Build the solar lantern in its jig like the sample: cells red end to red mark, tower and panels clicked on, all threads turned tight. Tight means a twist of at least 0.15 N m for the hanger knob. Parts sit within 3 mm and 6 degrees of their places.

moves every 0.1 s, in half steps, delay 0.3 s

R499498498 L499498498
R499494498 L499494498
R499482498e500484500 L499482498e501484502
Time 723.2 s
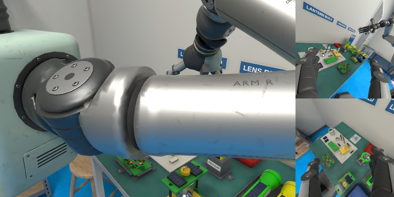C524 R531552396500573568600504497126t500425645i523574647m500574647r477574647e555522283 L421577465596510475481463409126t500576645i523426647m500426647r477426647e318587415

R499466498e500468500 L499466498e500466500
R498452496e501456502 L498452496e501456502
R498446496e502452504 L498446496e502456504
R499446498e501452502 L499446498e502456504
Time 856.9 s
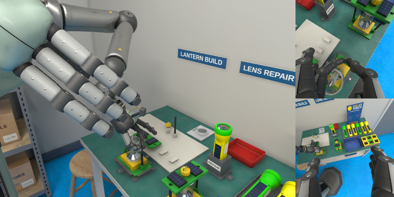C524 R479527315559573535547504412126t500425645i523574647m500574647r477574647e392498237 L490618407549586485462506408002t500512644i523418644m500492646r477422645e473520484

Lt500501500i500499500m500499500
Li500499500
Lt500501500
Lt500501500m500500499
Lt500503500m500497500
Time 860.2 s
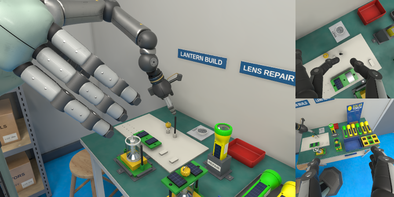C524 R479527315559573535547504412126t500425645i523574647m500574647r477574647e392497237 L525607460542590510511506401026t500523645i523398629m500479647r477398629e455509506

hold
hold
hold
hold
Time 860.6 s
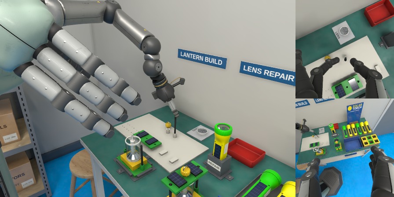C524 R479527315559573535547504412126t500425645i523574647m500574647r477574647e392497237 L526612462542590512513507401026t500523645i523398629m500479647r477398629e456510505

L497506499t500496500m500504500
L498512496t500494500m500506500
L498518496
L497522499t500494500m500506500
L498524501t500494500m500506500
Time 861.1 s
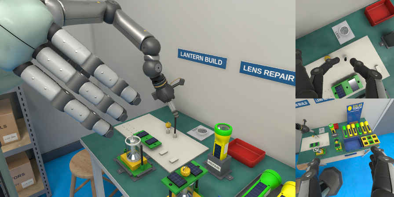C524 R479527315559573535547504412126t500425645i523574647m500574647r477574647e392497237 L526613462542590512513507401021t500521645i523398629m500481647r477398629e456511505

L498518501t500494500m500506500
L497512499t500494500m500506500
L497506499t500494500m500506500
Lt500498499m500503498
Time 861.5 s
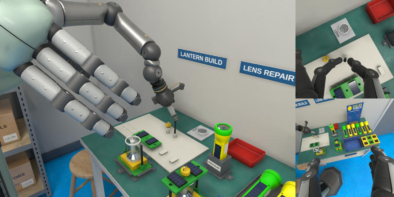C524 R479527315559573535547504412126t500425645i523574647m500574647r477574647e392497237 L526618462542590512513507401008t500514645i523398629m500488647r477398629e457513504

L498500501t500496498i500502502m500509496r500502502
Lt500492496i500504504m500514493r500506505
Lt500491496i500506505m500516493
Lt500490496i500506505r500506505
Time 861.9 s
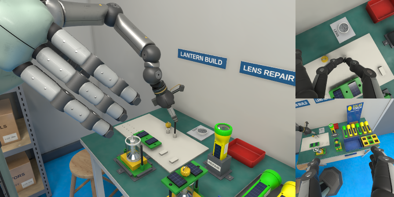C524 R479527315559573535547504412126t500425645i523574647m500574647r477574647e392497237 L526619462542590512513507401004t500512645i523398629m500490647r477398629e458513504

Li500506505r500506505
L497494499i500507505r500507505
L498480501t500491496i500507505r500507505
L497460499i500507504r500507504
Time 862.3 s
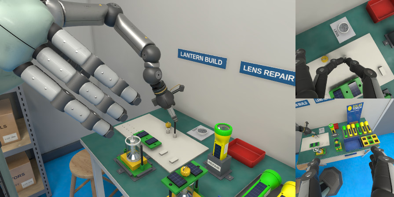C524 R479527315559573535547504412126t500425645i523574647m500574647r477574647e392497237 L526619462542590512513507401002t500511645i523404635m500491647r477405635e457513504

L480444487500498500500i500507504r500507504
L459438476i500507504r500507504
L434448461500496500500i500507504r500507504
L417464450e512482492
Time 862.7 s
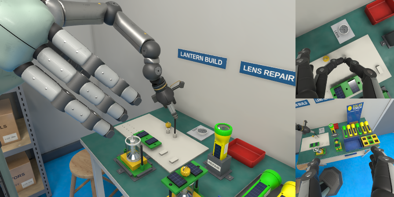C524 R479527315559573535547504412126t500425645i523574647m500574647r477574647e392497237 L524612461542590512514506401002t500511645i523413640m500491647r477413641e456511505

L407478443500496500500
L405486442501496502500
L405490442501496502500
L405494442500496500500e567480429
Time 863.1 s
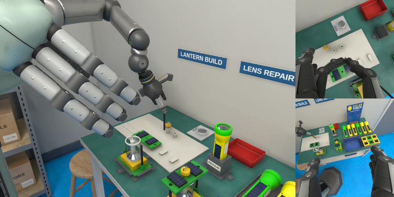C524 R478527315559573535547504412126t500425645i523574647m500574647r477574647e392497237 L508604450542590512516506401002t500511645i523419644m500491647r477419644e457507505

L403498443500496500500e583464397
L406502446501496502500e587452365
L413512451501496502500e582462346
L428524462501496502500e560508365
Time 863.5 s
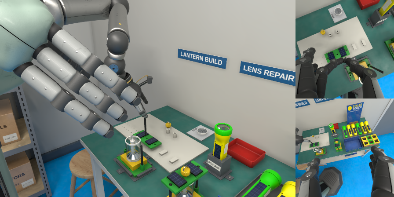C524 R479527315559573535547504412126t500425645i523574647m500574647r477574647e392497237 L487603438542590513518506402002t500511645i523419644m500491647r477420645e470503490

L454530478500496500500e534534416
L476532492e517522449
L491520500e506502477
hold
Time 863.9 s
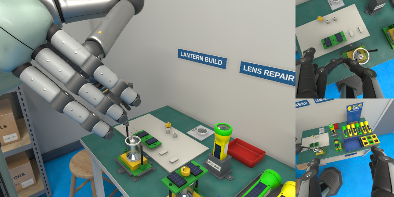C524 R479527314559573535547504412126t500425645i523574647m500574647r477574647e392497237 L473607429542590515520507402002t500511645i523419644m500491647r477420645e483502463

hold
hold
L497504499501500502500e501500497
L499510498e503496487
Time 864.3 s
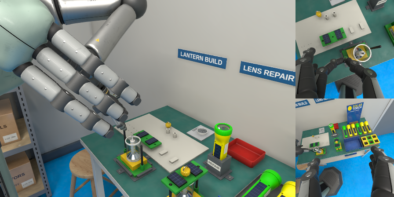C524 R479527315559573535547504412126t500425645i523574647m500574647r477574647e392497237 L472610429541590515521506402002t500511645i523419644m500491647r477420645e484503459

L498514501e504496480
L499514503500498500500e503500487
L498518501e502510495
L496522502e502518499
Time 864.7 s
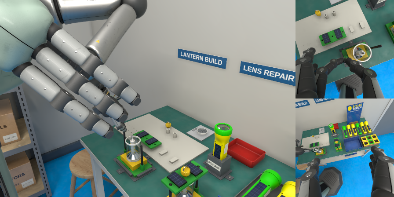C524 R479527315559573535547504412126t500425645i523574647m500574647r477574647e392497237 L472612429541590515521507402002t500511645i523419644m500491647r477420645e484502456

L497522504
L498518501
L498510501
L498504501
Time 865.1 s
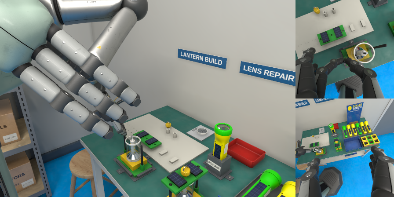C524 R479527315559573535547504412126t500425645i523574647m500574647r477574647e392497237 L472616429541590516522507403002t500511645i523419644m500491647r477420645e485505455

L496502502
hold
hold
hold
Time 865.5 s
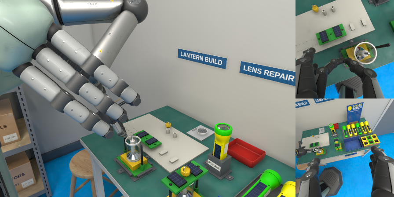C524 R479527315559573535547504412126t500425645i523574647m500574647r477574647e392497237 L472618429541590516522507403002t500511645i523419644m500491647r477420645e485507455

L499500503t500496498m500508497
L499498503t500501500m500501500
L496498502m500499500
hold
Lt500501500m500499500
hold
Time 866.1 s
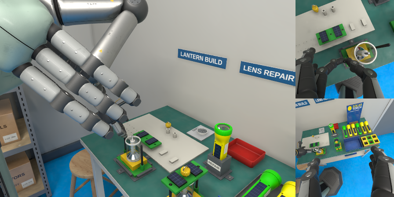C524 R479527315559573535547504412126t500425645i523574647m500574647r477574647e392497237 L472617429541590515522507403004t500512645i523419644m500490647r477420645e485506455

Lt500505500i500499499m500495500r500499499
Lt500507500i500489493m500493500r500488493
Lt500506500i500484490r500486492
Lt500503500m500497500r500487492
L498496501i500489492r500490492
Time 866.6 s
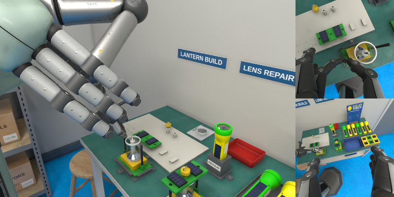C524 R479527315559573535547504412126t500425645i523574647m500574647r477574647e392497237 L472617429541590516522507403010t500515645i523419644m500487647r477420644e485507455

L499480503t500503500i500492494m500497500r500495496
L500466504500498500500t500507500i500494495m500494500r500495496
L512472514497480499500t500510500i500496497m500491500
L522490527495458498500t500512500m500489500r500496497
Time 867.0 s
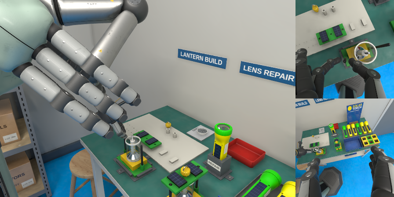C524 R479527315559573535547504412126t500425645i523574647m500574647r477574647e392497237 L472617429540590516522507403019t500519645i523403634m500482647r477406636e485505455

L527506531491446500500t500512500i500498498m500488500r500496497
L527516531488442499500t500512500i500499499m500488500r500496496
L525518528487440500500t500513500m500488500r500496496e486502543
L521518525485440501500t500513500m500488500
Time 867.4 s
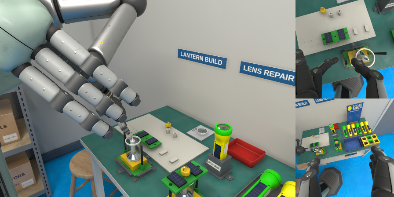C524 R478527315559573535547504412126t500425645i523574647m500574647r477574647e392497237 L475613433537590521541504409038t500529645i523398630m500473647r477402633e483501462

L520516523483438502500t500512500m500489500
L519516524481440503500m500492499
L519516524481440503500e468526570
L520516526481440503500e460528573
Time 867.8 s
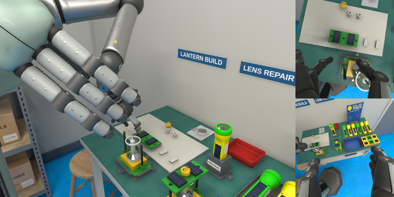C524 R479527315559573535547504412126t500425645i523574647m500574647r477574647e392497237 L481617438526593526577496436066t500542645i523398629m500459647r477401633e479502473

L520518526479442503500e459526567
L518518522479442503500e459532562
L519518524479440503500e458530554
L520518526481440503500
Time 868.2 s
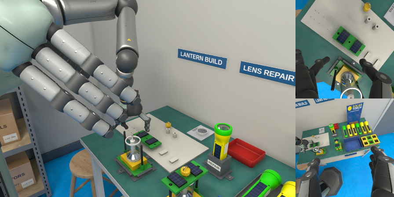C524 R479527315559573535547504412126t500425645i523574647m500574647r477574647e392497237 L485621443513597521597492477078t500548645i523397629m500453646r477401633e471507488

L521520525481440503500
L520522526484444504500
L520524526487448504500
L519526524488454504500
